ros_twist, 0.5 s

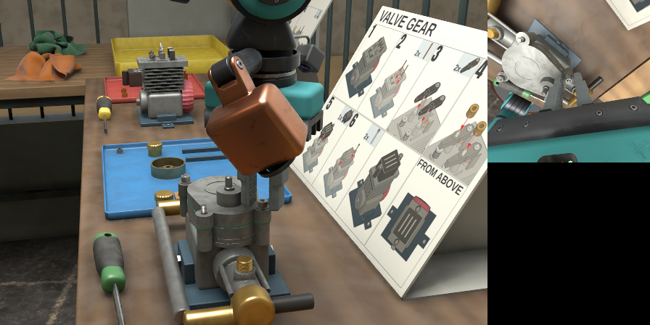R 533 -17 115, 0 0 -100, 82 -58 0, 20. Camera 395 -604 373, 19 92 -35, 98 -20 0

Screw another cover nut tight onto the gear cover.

twist: {linear: {x: -0.006, y: 0.027, z: 0.069}, angular: {x: 0.00, y: 0.00, z: 0.20}}
gripper: {position: 0.017}
